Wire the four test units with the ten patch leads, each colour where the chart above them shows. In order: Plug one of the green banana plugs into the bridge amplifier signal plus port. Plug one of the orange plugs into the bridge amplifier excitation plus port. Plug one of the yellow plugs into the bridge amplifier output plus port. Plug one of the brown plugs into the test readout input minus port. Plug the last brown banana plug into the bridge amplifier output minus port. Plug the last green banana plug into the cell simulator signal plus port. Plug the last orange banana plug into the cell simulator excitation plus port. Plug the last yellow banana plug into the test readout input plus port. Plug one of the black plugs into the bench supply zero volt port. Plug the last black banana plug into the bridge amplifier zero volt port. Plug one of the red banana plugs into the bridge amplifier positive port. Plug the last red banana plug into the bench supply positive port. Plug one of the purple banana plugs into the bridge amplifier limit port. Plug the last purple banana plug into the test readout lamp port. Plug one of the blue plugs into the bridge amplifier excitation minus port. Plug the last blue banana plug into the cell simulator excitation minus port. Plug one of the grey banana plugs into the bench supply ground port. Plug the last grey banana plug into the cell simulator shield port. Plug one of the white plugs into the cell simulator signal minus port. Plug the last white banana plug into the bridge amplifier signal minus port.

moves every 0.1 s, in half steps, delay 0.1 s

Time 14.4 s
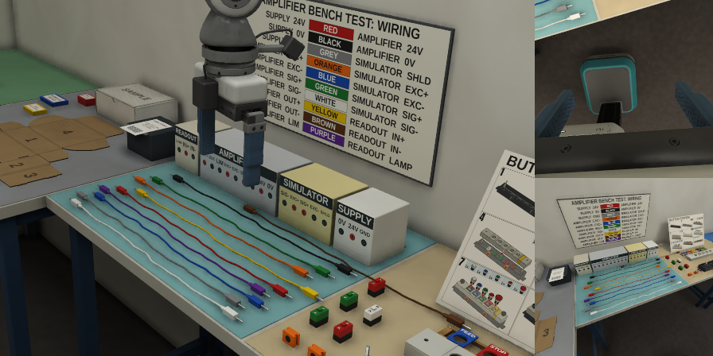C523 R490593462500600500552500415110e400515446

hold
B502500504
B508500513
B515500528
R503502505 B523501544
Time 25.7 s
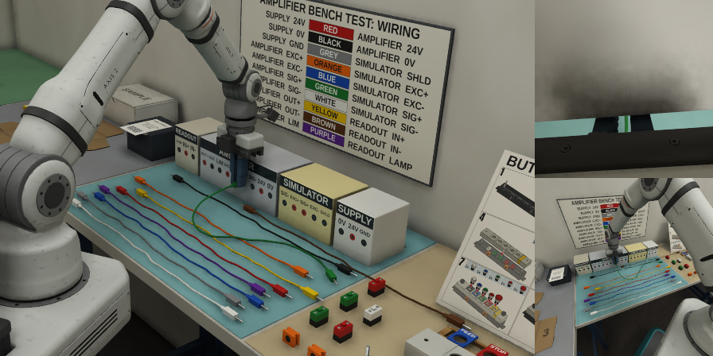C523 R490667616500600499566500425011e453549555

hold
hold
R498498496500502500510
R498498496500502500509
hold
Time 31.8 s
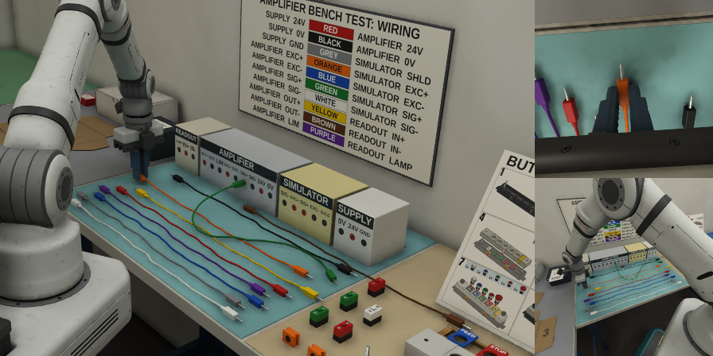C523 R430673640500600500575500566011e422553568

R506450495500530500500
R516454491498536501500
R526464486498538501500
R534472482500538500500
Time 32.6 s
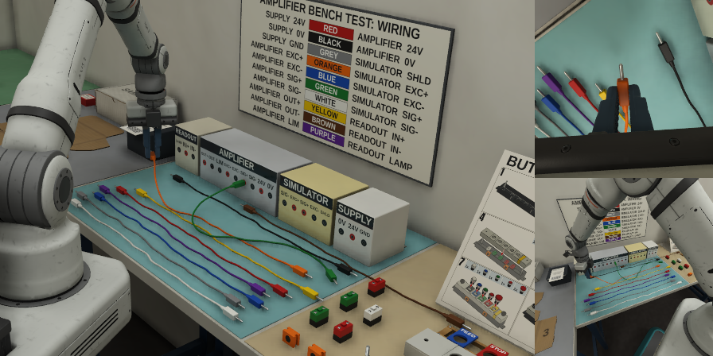C523 R441659634500600500598500519011e427544560

R544500476499538498500
R545500477499538498500
R544500476500538500500
R544498476500538500500
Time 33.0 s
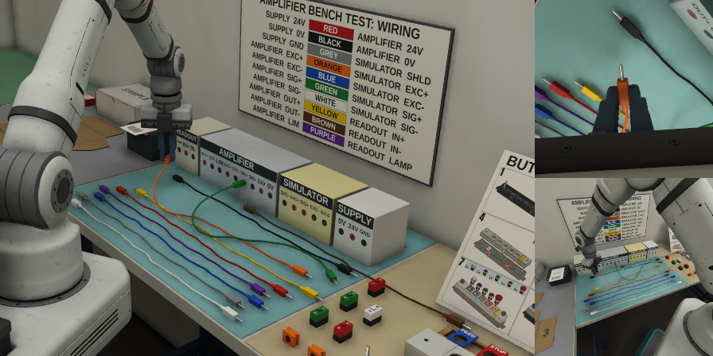C523 R449659629500600500600500493011e431543558

R545498477500538500500
R543500478500536500500
R543504478500536500500
R545506479500538500500
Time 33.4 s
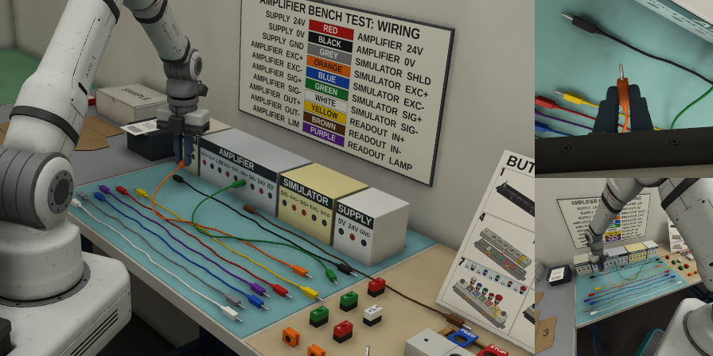C523 R460659623500600500592500462011e437542554

R546510485499538498500
R545514493499538498500
R540520501500538500500
R536526507500536500500
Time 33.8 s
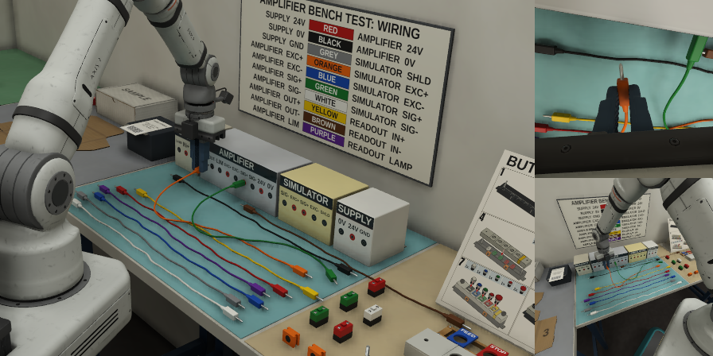C523 R470662621500600500577500437011e442544555

R527528512500526500500
R517522514502514499500
R509510509
hold
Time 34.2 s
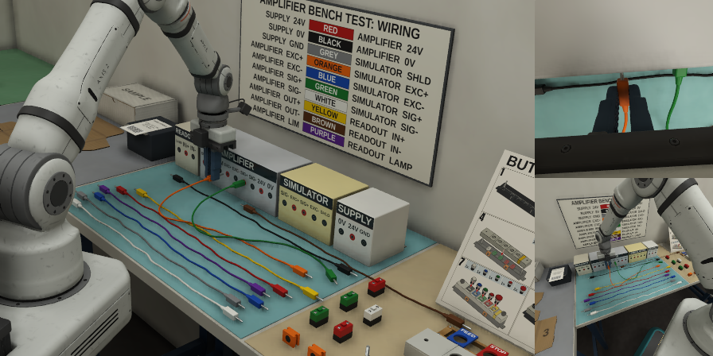C523 R475667623500600500566500425011e445548558

hold
hold
R503500501
R506500504
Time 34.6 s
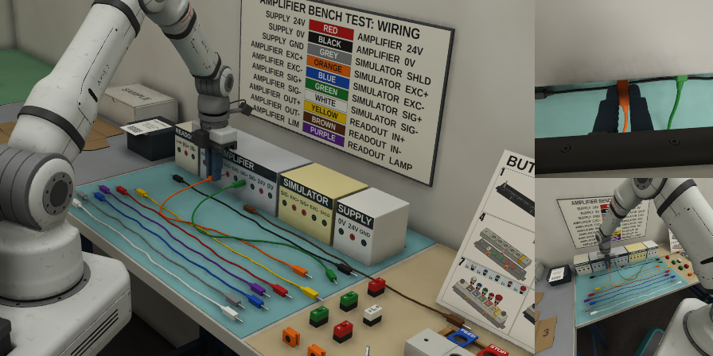C523 R475667623500600500566500425011e445548558

R510500508
R512500512
R515500513
R515500513
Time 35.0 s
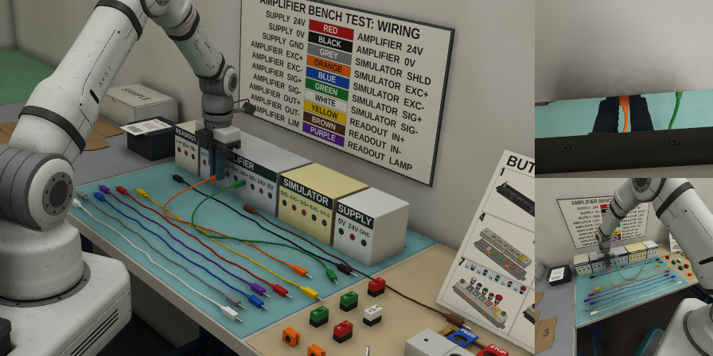C523 R478667625500600500566500425011e446550559

R519500518
R522500519
R522500519
hold
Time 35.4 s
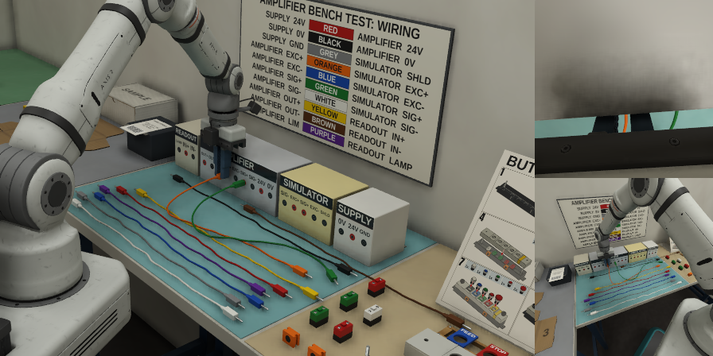C523 R480667627499600499566500425011e448553561

R507500506
R499500498503500497500
R498500496
hold
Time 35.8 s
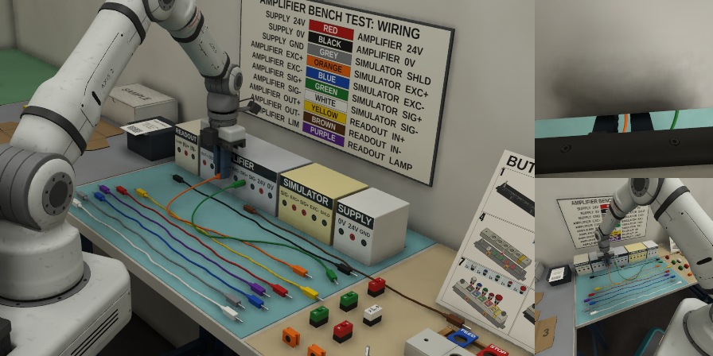C523 R480667627500600500566500425011e447552560

hold
R498500496500500500510
R498500496500500500509
hold
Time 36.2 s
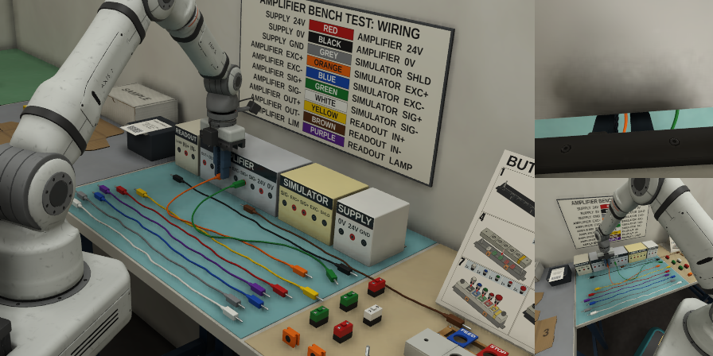C523 R480668627500600500566500425019e447552560

hold
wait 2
R496484495
R490470493500498500500
R481466491500490500500
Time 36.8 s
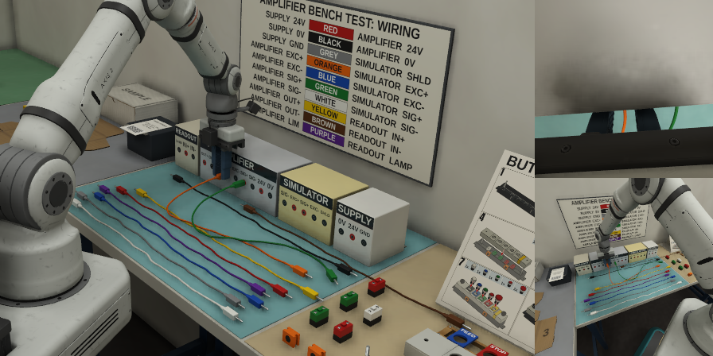C523 R479665626500600500566500425020e446549558

R472472491500480500504
R466482493498472501500
R464488494500466500500
R464494494500462500500
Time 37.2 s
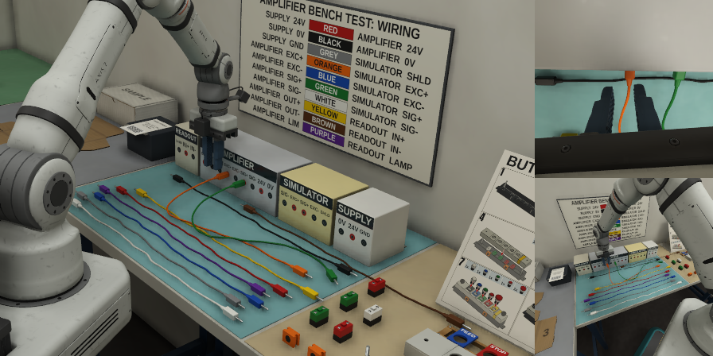C523 R473660625500600500578500437024e442545556

R463494497500462500500
R463498497498464501500
R463500497498464501500
R463500495500462500500
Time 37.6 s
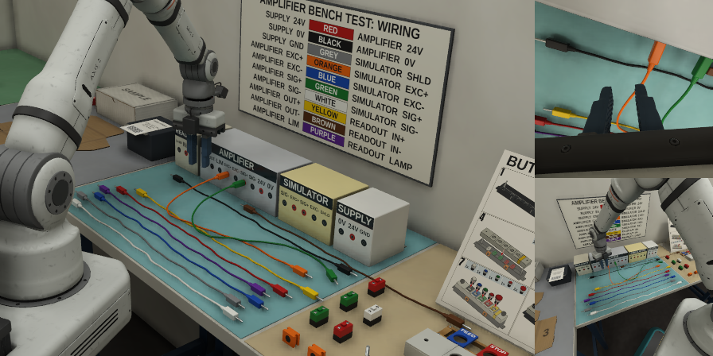C523 R465659624500600500592500461024e438543555

R463498495500462500500
R463498497501462502500
R463502497501464502500
R463502497500464500500
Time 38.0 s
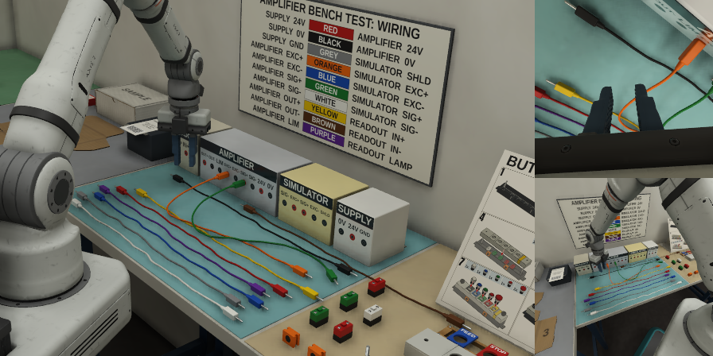C523 R457659624500600500599500489024e434541555

R463502495500462500500
R463504497500462500500
R463506497500464500500
R463508497500464500500
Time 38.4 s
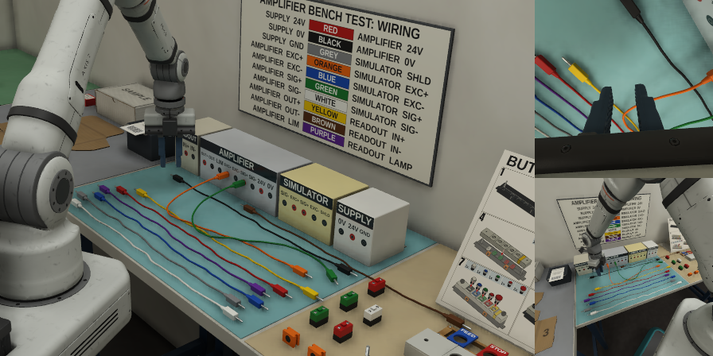C523 R449660623500600500598500518024e430540555

R465508496500462500500
R465510496500462500500
R465512496500464500500
R467516495498464501500
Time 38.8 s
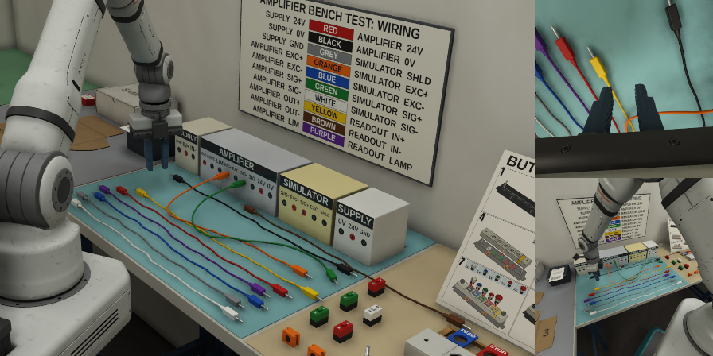C523 R441662622500600500590500545024e426540555

R470518496498464501500
R475520498500472500500
R481518498502482499500
R489510496501492502500
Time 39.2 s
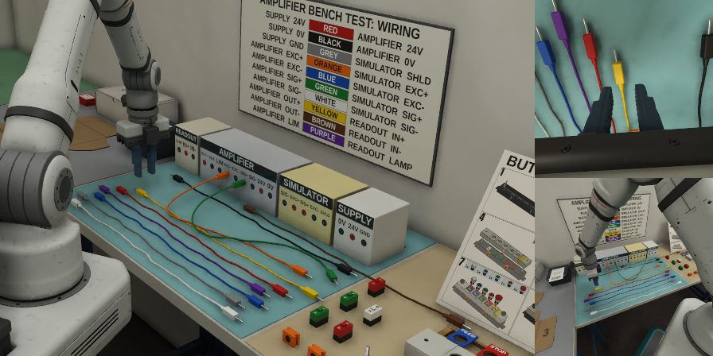C523 R435667622500600500577500564024e424541557

hold
R500500500500500500500
hold
hold
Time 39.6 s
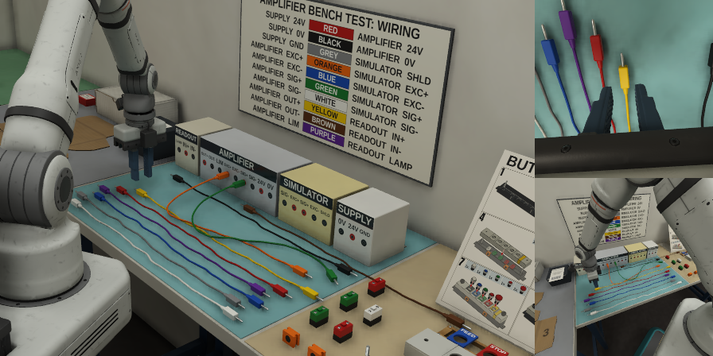C523 R434667622500600500575500566024e424541557

R500512500
R501526502500498500500
R501536502
R500536500
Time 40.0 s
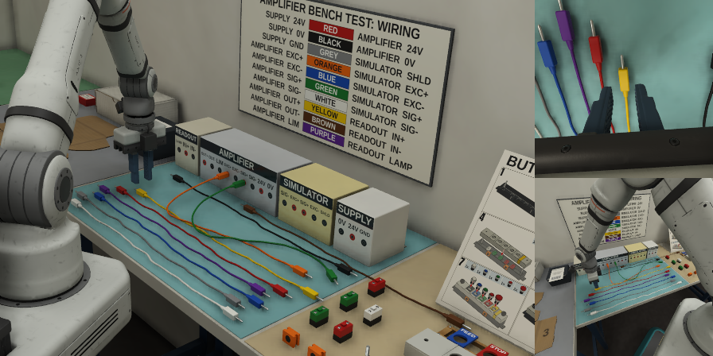C523 R434671622500600500575500567024e424544560

R499532498
R499526498
R500514500
R500504500
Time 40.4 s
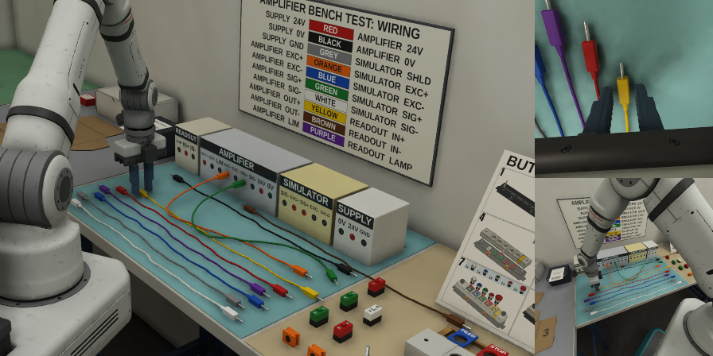C523 R434678622500600500575500567024e424547563

hold
R500500500500500500476
hold
hold
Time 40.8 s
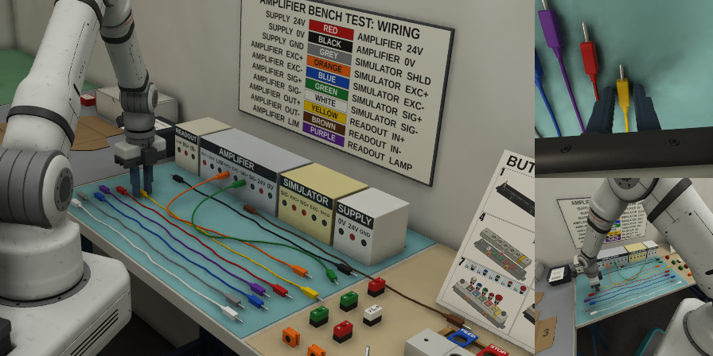C523 R434678622500600500575500567012e425547563

hold
hold
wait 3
R500482500
R500466500
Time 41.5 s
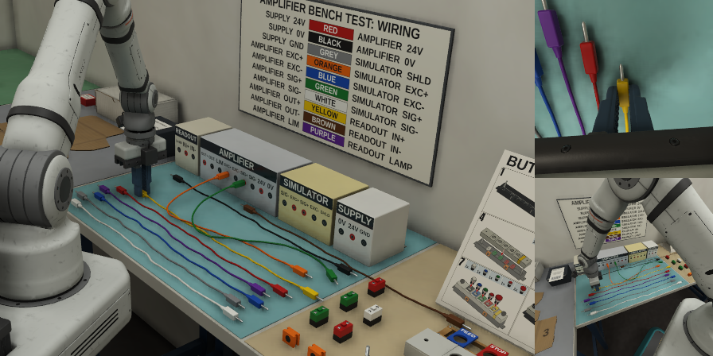C523 R434677622500600500575500567011e424546562

R499458498500510500500
R499460498500522500500
R501462502500530500500
R503464503500534500500
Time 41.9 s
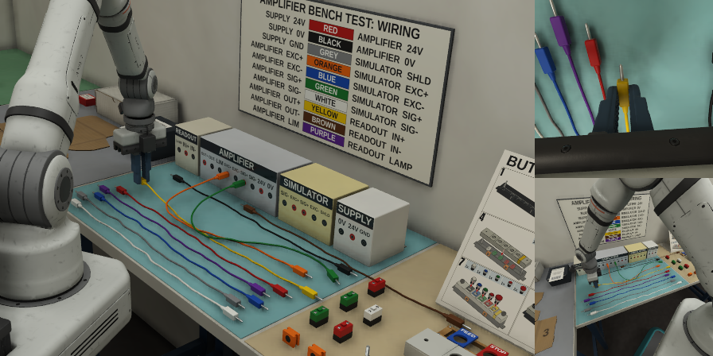C523 R434668622500600500583500555011e424542558

R509468505500538500500
R512470508500538500500
R518474511500538500500
R522480514500538500500
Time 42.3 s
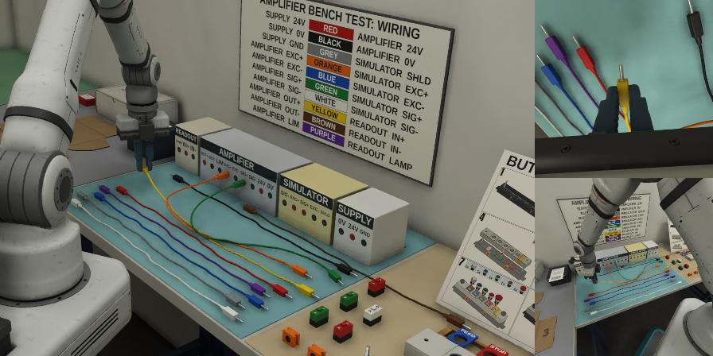C523 R436661624500600500596500530011e425540555

R525488517500538500500
R528492518500538500500
R528496518500538500500
R529498520500538500500
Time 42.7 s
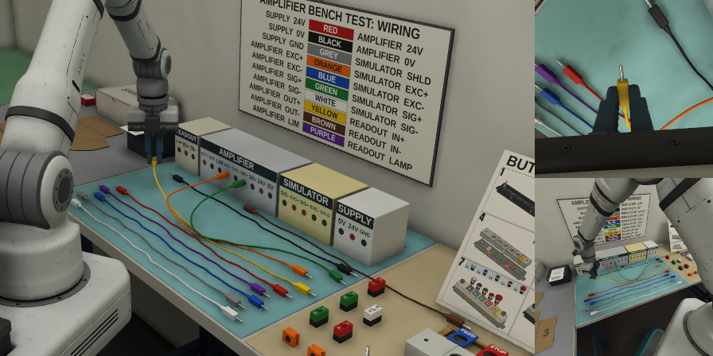C523 R442659627500600500600500501011e427541557

R529500520500538500500
R529500520500538500500
R528502518500538500500
R528504518500538500500
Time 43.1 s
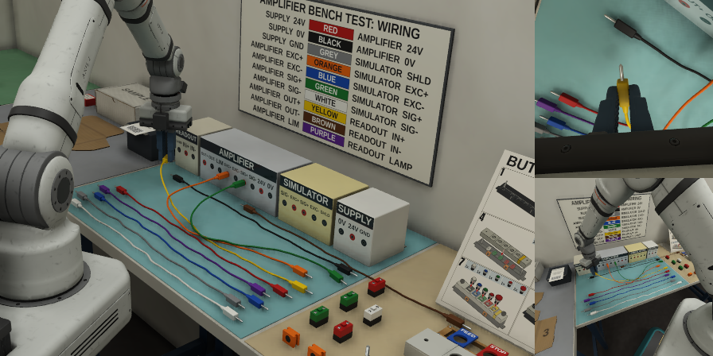C523 R449660631500600500596500472011e431545559

R526508519502538499500
R527508521502538499500
R526512519500538500500
R525514517500538500500
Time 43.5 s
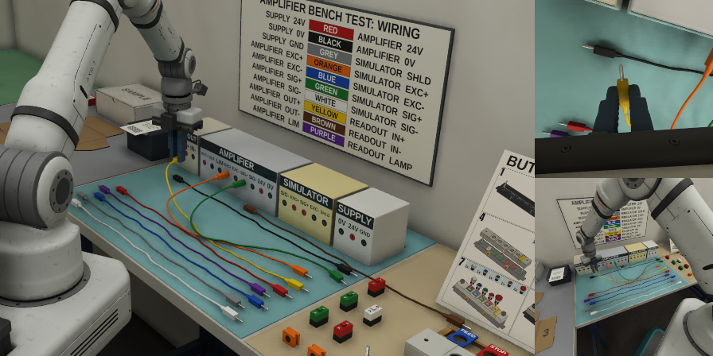C523 R455662636500600500584500446011e434549562

R521518517500538500500
R519520518500536500500
R518522516500524500500
R515518513502514499500
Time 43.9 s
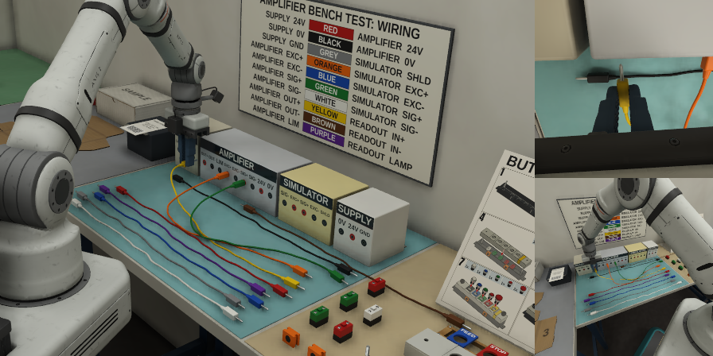C523 R459666639500600500569500427011e436553565

R507510506
hold
hold
hold
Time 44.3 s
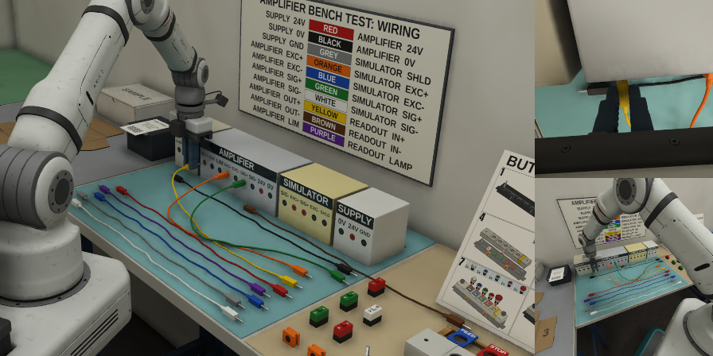C523 R460668640500600501566500425011e437555567

hold
hold
hold
hold
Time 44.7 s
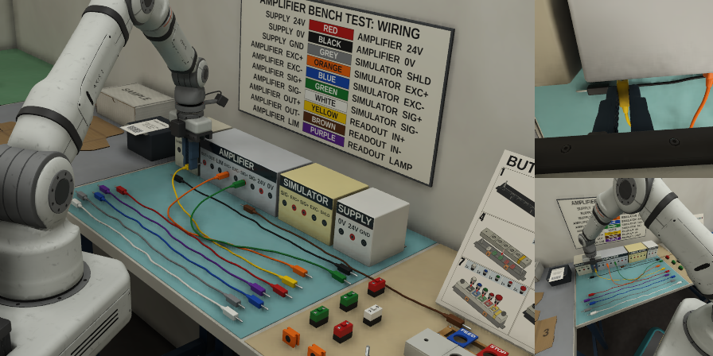C523 R460668640500600501566500425011e437555567

hold
R503500503
R507500506
R511500510
R514500511
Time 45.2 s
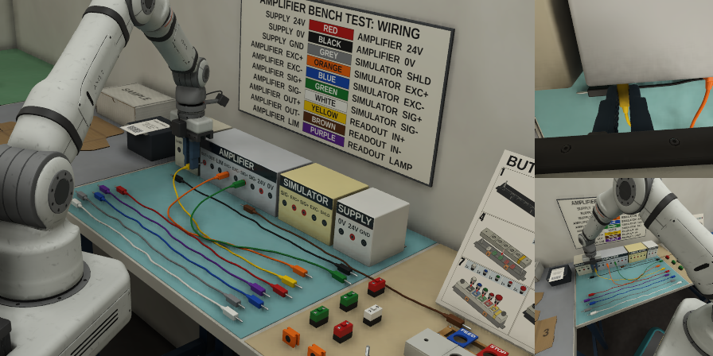C523 R461668641500600501566500425011e438556567

R515500513
R515500513
R519500518
R523500520
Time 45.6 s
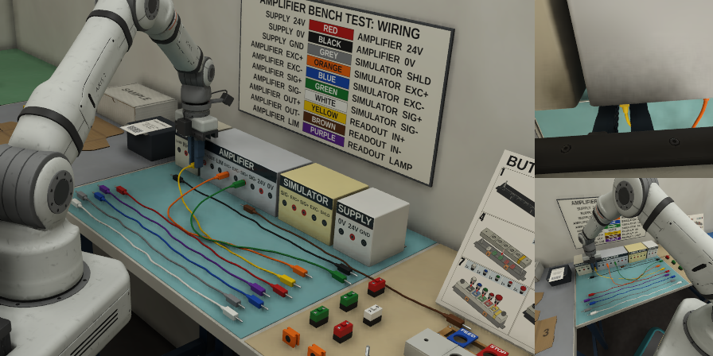C523 R464668643499600500566500425011e440559569

R522500519
hold
R508500507503500497500
R500500500
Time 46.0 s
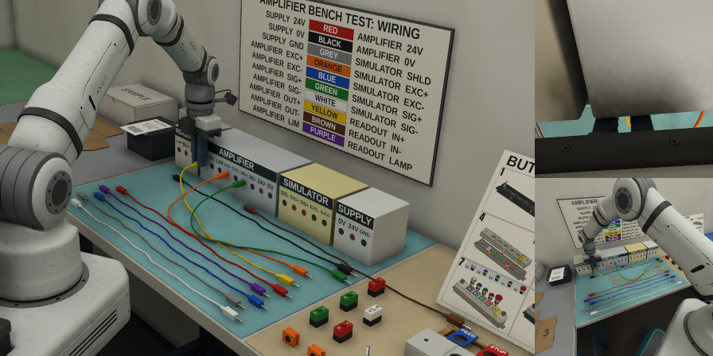C523 R465668644498600499566500425011e440561570

R499500498
hold
hold
R499498498500500500510
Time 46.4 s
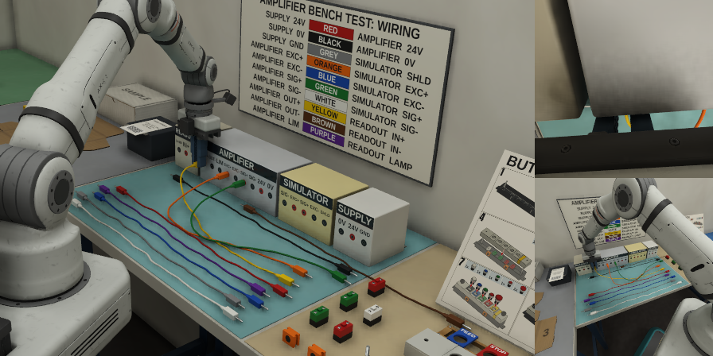C523 R465668644500600500566500425011e440559569

R499498498500500500509
hold
hold
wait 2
R496486495
